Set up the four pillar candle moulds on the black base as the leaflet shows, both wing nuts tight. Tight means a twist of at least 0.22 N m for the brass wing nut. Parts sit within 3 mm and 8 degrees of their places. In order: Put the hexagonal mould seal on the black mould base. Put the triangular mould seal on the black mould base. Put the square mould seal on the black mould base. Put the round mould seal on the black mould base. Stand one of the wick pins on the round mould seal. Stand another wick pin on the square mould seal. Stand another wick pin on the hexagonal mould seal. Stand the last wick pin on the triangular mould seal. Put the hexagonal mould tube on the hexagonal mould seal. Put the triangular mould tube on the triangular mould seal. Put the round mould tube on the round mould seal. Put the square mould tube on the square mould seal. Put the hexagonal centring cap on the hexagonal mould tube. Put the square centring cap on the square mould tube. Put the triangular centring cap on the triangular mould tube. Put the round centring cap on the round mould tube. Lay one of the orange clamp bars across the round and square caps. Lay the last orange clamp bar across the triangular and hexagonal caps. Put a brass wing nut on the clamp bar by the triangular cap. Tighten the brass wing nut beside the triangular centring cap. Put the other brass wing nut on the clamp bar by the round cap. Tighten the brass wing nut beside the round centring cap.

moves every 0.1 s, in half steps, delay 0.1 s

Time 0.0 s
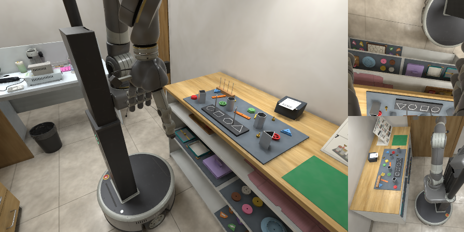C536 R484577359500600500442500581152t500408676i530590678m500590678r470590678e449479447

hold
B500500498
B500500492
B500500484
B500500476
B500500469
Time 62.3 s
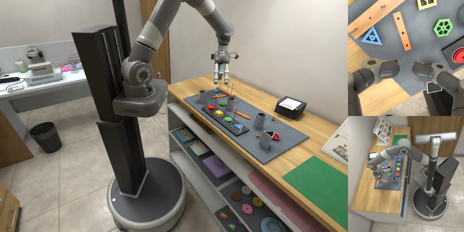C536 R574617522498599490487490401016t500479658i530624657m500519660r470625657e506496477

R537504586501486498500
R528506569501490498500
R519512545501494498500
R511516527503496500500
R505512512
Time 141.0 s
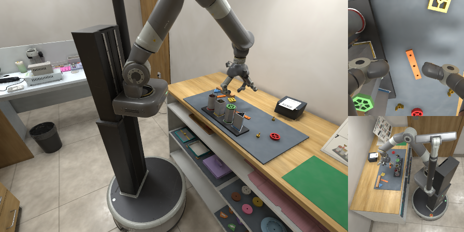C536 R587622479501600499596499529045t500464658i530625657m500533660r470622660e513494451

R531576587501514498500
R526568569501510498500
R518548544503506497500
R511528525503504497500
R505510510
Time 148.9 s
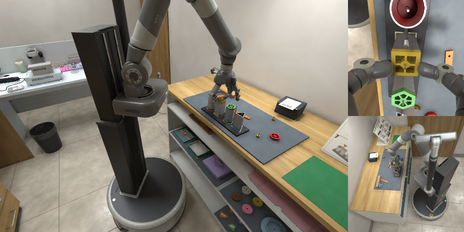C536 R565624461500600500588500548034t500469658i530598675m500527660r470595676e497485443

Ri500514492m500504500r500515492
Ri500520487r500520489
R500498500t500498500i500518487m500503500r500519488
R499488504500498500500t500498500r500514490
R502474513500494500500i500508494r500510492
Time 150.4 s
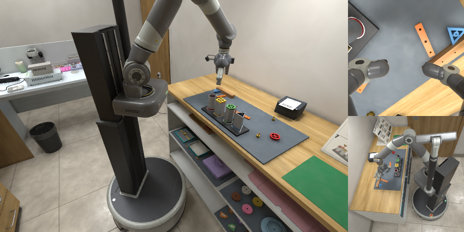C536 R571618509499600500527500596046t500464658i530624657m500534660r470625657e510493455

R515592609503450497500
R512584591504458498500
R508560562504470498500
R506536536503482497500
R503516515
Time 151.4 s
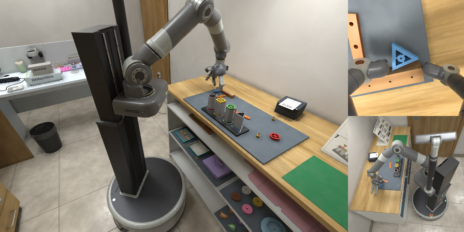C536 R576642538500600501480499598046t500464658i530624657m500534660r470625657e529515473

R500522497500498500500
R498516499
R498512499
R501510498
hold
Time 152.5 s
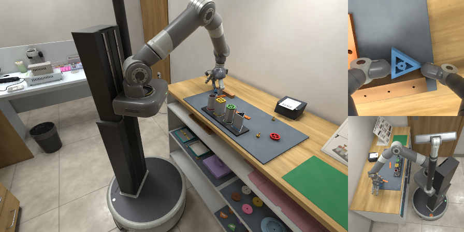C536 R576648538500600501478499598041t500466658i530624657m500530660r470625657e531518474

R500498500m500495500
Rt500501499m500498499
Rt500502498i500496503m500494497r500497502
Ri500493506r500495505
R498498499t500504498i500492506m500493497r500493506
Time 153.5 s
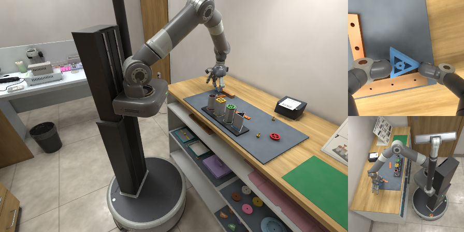C536 R576642536500600501480499598036t500468658i530611668m500528660r470613667e529514471

R509406418500526500500i500492505r500493504
R509408400499532502500i500492504r500492504
R511414388499536502500i500493504r500493504
R512434384500536503500i500494503r500494503
R510456383500536503500r500495502
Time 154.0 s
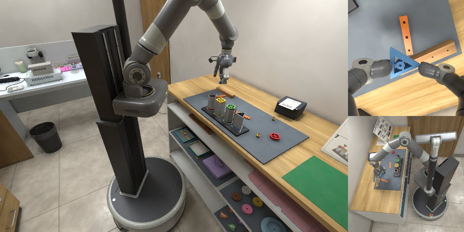C536 R578618513501600502506498600036t500468658i530599674m500528660r470600674e515496456

R510478383499538502500
R512492384499538502500
R512500384499536502500
R512500384499536502500
R510500386499538502500
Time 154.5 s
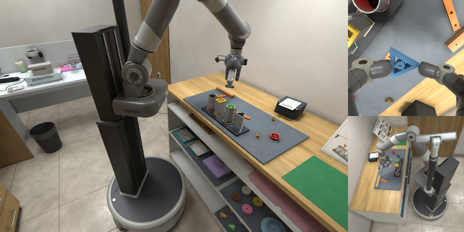C536 R582611481501600502540498592036t500468658i530595676m500528660r470595676e506489444

R512500387497536500500
R512502384500536500500
R512502384500536500500
R512500384497536500500
R509500390497536500500
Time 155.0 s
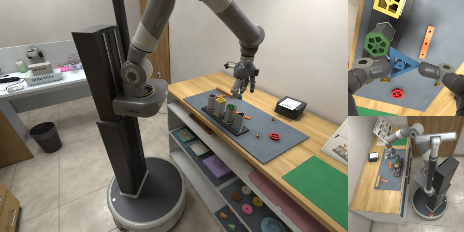C536 R585612449501600502570498572036t500468658i530595676m500528660r470595676e503487436

R509500403500532500500
R507500420500526500500
R505504444498516499500
R503508469498510499500
R500506484
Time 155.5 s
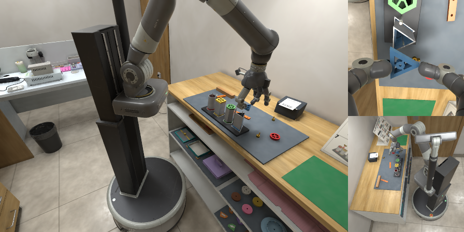C536 R587612425502600501586498551036t500468658i530595676m500528660r470595676e504489430

hold
hold
hold
hold
R498502512
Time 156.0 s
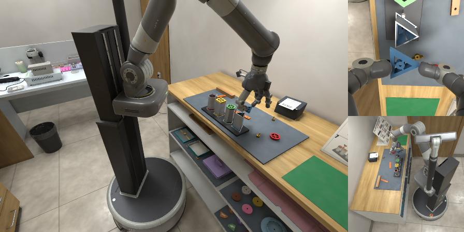C536 R587613423502600501587498549036t500468658i530595676m500528660r470595676e504489429

R496504520
R495506527
R494508529501500498500
R495510522
R497510513
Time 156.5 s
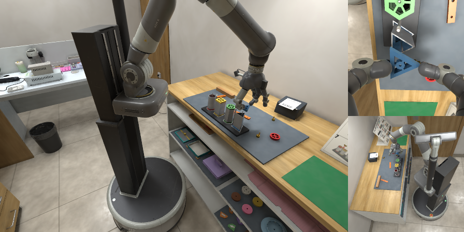C536 R586614428502600501587498549036t500468658i530595676m500528660r470595676e504489431

R498512506
R499512502
R500510500
R500510500
R500514500
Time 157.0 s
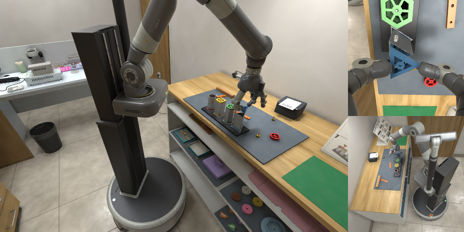C536 R586617430503600501587497549036t500468658i530595676m500528660r470595676e505489431

R498516499
R494514498
R490512497
R493512496
R497510497
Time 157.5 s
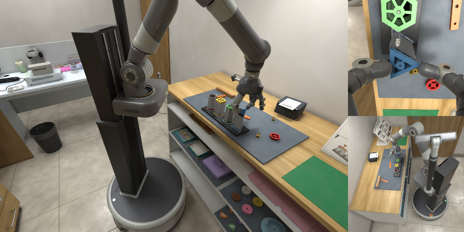C536 R584621430502600501587497549036t500468658i530595676m500528660r470595676e506490431

R500508500
R500508500
hold
hold
hold
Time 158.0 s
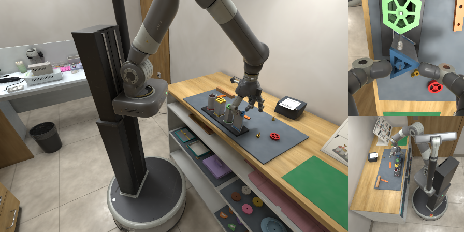C536 R584624429502600501587497549036t500468658i530595676m500528660r470595676e507491430

R500500500t500505498m500492497r500499500
R500502500t500502499m500497499r500499500
Rt500499500m500501500r500501500
R500498500t500498500m500502500r500501500
Rt500496500m500504500
R500500500t500495500i500508496m500506500r500508496
Rt500497500i500517491r500517491
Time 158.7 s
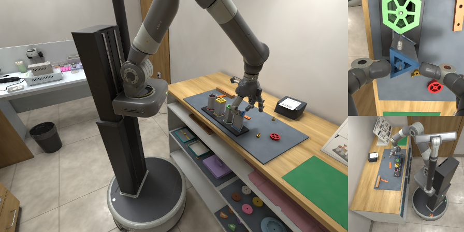C536 R584624429503600501587497549040t500466658i530595676m500530660r470595676e507491430

Ri500517490r500517490
R500498500i500516489r500516489
R501488498i500513490r500513490
R505478497i500510492r500510492
R521474491i500506495r500506495
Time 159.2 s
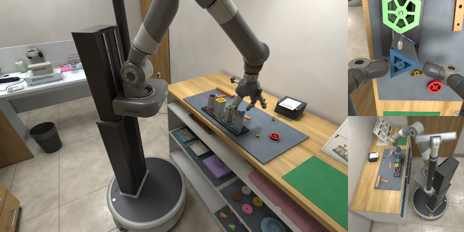C536 R584623429503600501587497549047t500464658i530618663m500534660r470618662e507490430

R540478481i500503497
R566498469
R586524457i500501499
R599552451500502503500
R604572452
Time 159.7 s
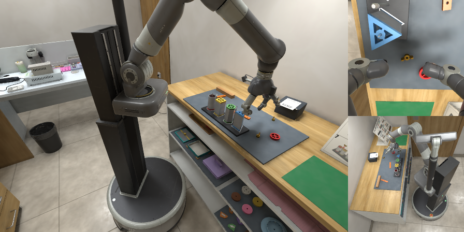C536 R598621423502600501587498549047t500464658i530624657m500534660r470624657e515496427

R593582455
R575578464498500499500
R552558476
R531536485
R514514493
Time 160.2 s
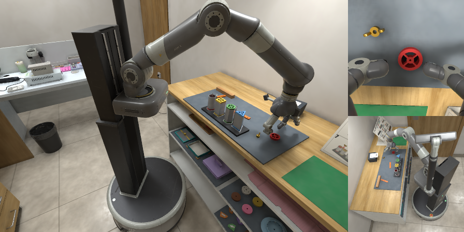C536 R621640412499600501588500548047t500464658i530624657m500534660r470624657e537521421

hold
hold
R500500500
R500502500
R500510500
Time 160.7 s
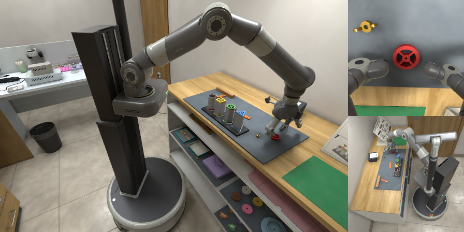C536 R623642411501600501588499548047t500464658i530624657m500534660r470624657e538523421

R500518500498502499500
R500520500
R498516499
R498512499
R500508500
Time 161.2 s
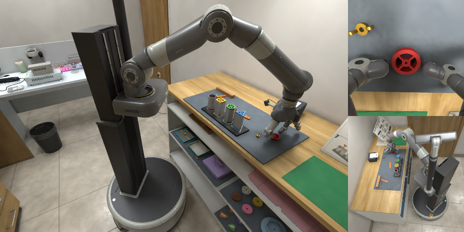C536 R623646411501600500588499547047t500464658i530624657m500534660r470624657e539524421

hold
hold
hold
Rt500504500m500496500
R500502500
Rm500495500
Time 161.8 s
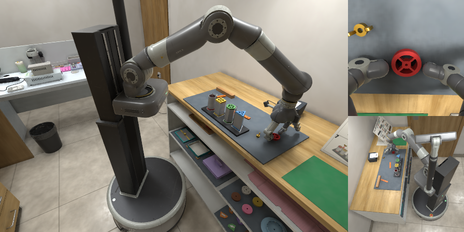C536 R623647411501600500588499547046t500464658i530624657m500534660r470624657e539525421

Rt500506500m500495500
Rm500495500
Rt500505500m500495500
Rt500501499i500499501m500496498r500500501
Rt500503497i500494505m500492496r500494505
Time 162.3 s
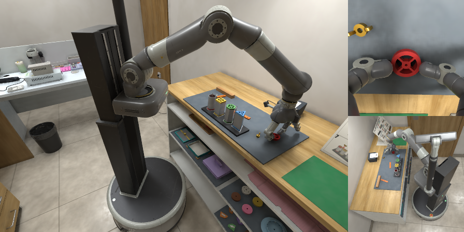C536 R623647411501600500588499547036t500469659i530624657m500529661r470624657e539525421

Rt500505497i500493506m500489495r500493506
Ri500492506r500490508
Rt500507497i500492506m500489496r500494505
R500498500i500492506r500496503
Ri500492505r500498501
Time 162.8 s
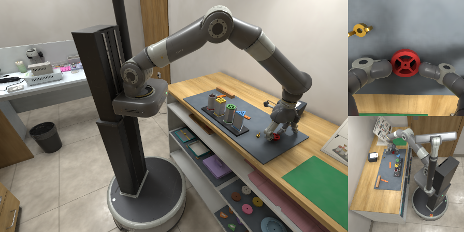C536 R623647411501600500588499547036t500468658i530615664m500528660r470611668e539525421

Ri500492505r500498501
Ri500492505r500498501
Ri500492505r500495503
Ri500492504r500495503
R500492500
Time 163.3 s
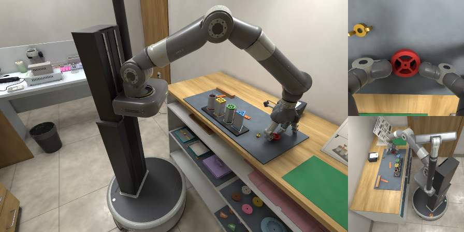C536 R623647411501600500588499547036t500468658i530603672m500528660r470607670e539525421

R500482500i500495502r500496502
R492464506501502498500
R481442516500506500500
R464422530500510500500i500498501r500497501
R446408549500516500500
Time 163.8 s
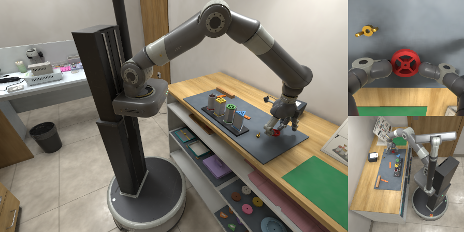C536 R621639413502600500589498545036t500468658i530596676m500528660r470601674e536519422

R429406563500520500500r500497501
R418410572500522503500r500496502
R413424578500526503500
R413446581500526503500
R412468580500526503500
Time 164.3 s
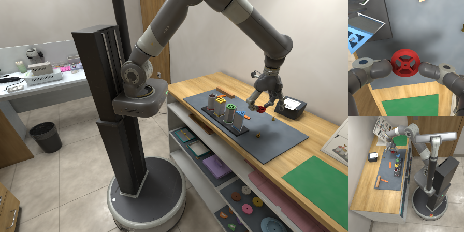C536 R601615430503600499596497527036t500468658i530595676m500528660r470596676e515495433

R413488578500526503500
R413498578503526503500
R413502578503526503500
R413500578500524503500
R414500577500524503500
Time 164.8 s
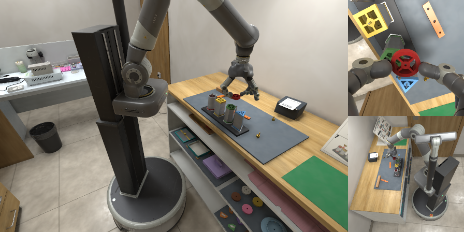C536 R577611451503600500600497502036t500468658i530594676m500528660r470595676e496484443

R421500569502524501500
R433500561502520501500
R448504545500514503500
R467508530500508503500
R484508516502504501500
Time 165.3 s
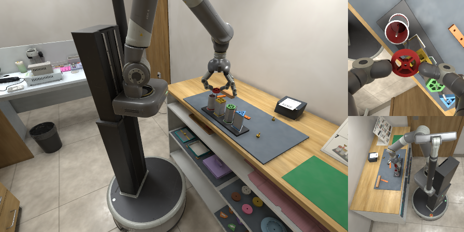C536 R557612469502600499598498482036t500468658i530594676m500528660r470595677e483480447

R495504506500502500500
hold
hold
R500500497502500501500
hold
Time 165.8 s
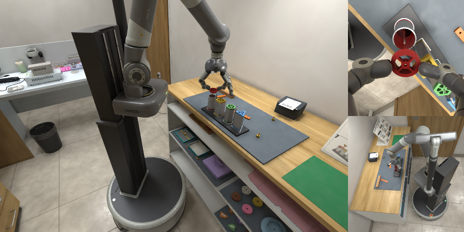C536 R555613471502600499598498480036t500468658i530594676m500528660r470595677e482480448

R500500500
R500500506
R501502511
R501504517500498500500
R502508520
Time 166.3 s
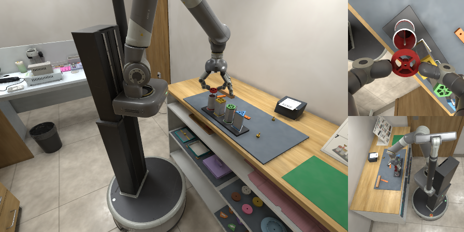C536 R555613472501600499598498480036t500468658i530594676m500528660r470595677e483480448

R502510520499498502500
R501512514
R501512508
R500512503
R500510500
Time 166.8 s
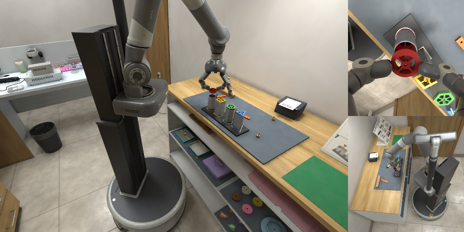C536 R555616477501600498598499481036t500468658i530594676m500528660r470595677e487481450

R501510498
R498512499
R498514499
R500514500
R500514500
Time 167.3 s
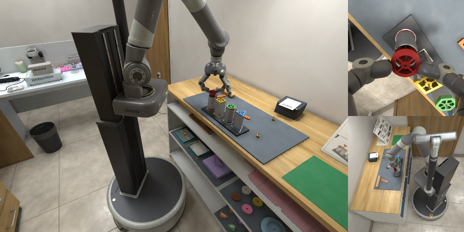C536 R555619477501600499598499481036t500468658i530594676m500528660r470595677e489482450

R500514500
R501512498
R501508498
R500508500
R500506500
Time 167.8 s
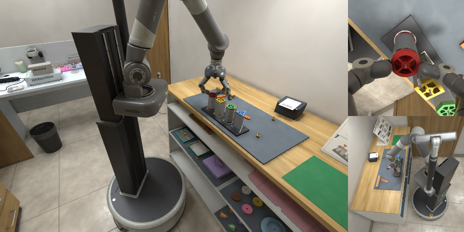C536 R556623476501600499598499481036t500468658i530594676m500528660r470595677e492483451

hold
R500500500
hold
hold
hold
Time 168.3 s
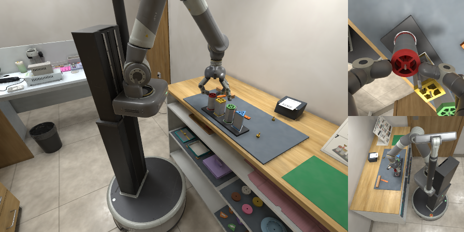C536 R556624477501600499598499481036t500468658i530594676m500528660r470595677e492483451

R500502500t500504498m500495498
Rt500501500m500499500
Rt500498500m500502500
R500500500t500497500m500503500
Rt500495500m500505500
Ri500510495m500505500r500510495
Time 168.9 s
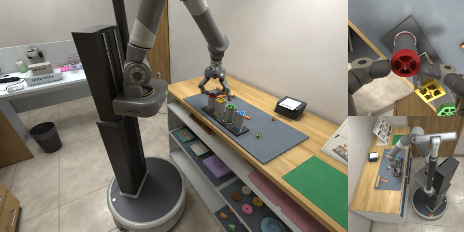C536 R556624477501600499598499481040t500467658i530594676m500530660r470595677e492483451

Ri500519489r500517491
Rt500499500i500520488r500522486
R500498500500502500500i500518488r500518487
R504490508500508500500i500511492
R509484521500516500500i500508494r500507494
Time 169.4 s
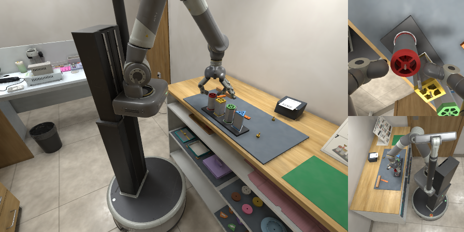C536 R556623477501600499598499479047t500464658i530619662m500534661r470619662e492483451

R516488537500532500500
R524496555500548500500r500503498
R533512575502564501500i500501499
R539528590503574500500
R542550596501580498500
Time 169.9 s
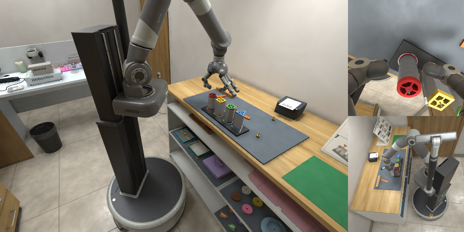C536 R562623492500600499579500439047t500464658i530624657m500534661r470624658e497486457

R541566595501578498500r500502498
R534572581501568498500
R528564563503554497500
R519546542503538497500
R511528525503522497500
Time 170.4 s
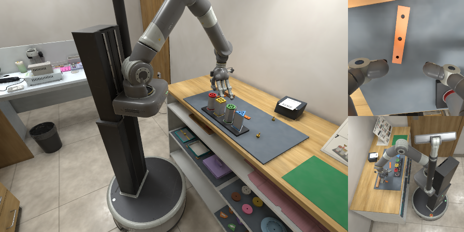C536 R572640514499600499527499404047t500464658i530625657m500534661r470623659e512500477

R504512511501510498500
R502502501501502498500
hold
hold
R501502498t500503500m500496500r500502498
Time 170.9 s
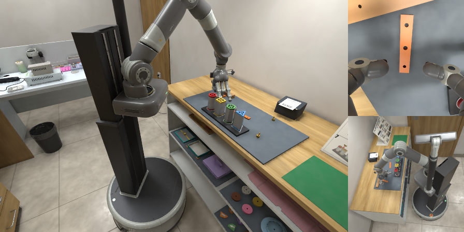C536 R573643516500600500520500402047t500464658i530625657m500534661r470623659e513503480

Rt500511500m500489500
R500504500m500488500
R500506500t500506500m500494500
R500516500t500503500m500496500
R500524500
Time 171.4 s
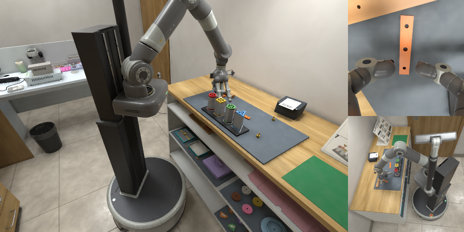C536 R573644516500600500521500402027t500473658i530625657m500524661r470622659e514504480

R500524500t500502500
R500518500t500499499m500498499r500502498
R500510500t500502498i500496503m500495497r500500499
Rt500502500i500500499m500500499r500504496
Ri500501499
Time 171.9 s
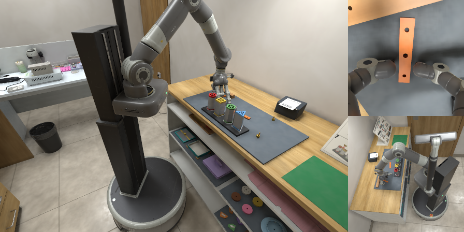C536 R573649516500600500521500402022t500474657i530622659m500519659r470620661e516506482

Rm500503501r500505496
Rt500504500m500497501
R500502500t500505500r500503497
R500504500t500505500m500496501
Rt500504500m500495500
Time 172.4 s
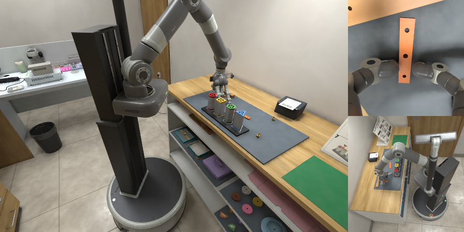C536 R573649516500600500521500402016t500479658i530625657m500518660r470624658e516507482

Rt500504500m500495500
R498498499t500498500m500495500
Rt500501498i500499501m500497498r500499501
R500500500t500502498i500496504m500496497r500495504
Rt500505498i500493506m500496498r500493506
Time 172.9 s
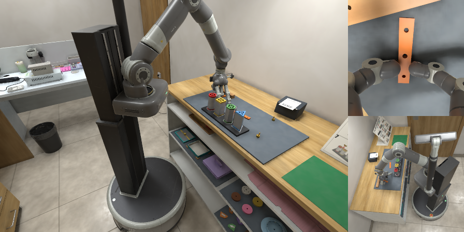C536 R573649516500600500521500402011t500480658i530624657m500514660r470624657e516507482

R500498500t500505498m500494498r500492506
R498490499m500494497r500493506
R500478497500498500500t500506497i500495504m500492496r500493505
R499456489500490500500i500494505m500491495r500493505
R495436478500478500500i500494504m500490495
